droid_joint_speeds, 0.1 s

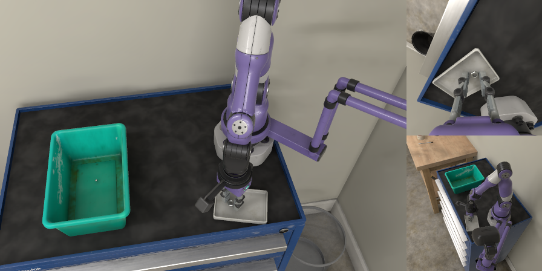R joints -23 6 145 0 32 29, 166 72 21, -5 -2 -100, -9 -100 3, 20. Camera 569 278 801, -52 -37 -77, -58 81 0

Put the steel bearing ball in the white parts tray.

[0.12, -0.34, -0.10, 0.01, 0.44, -0.12, 0.75]
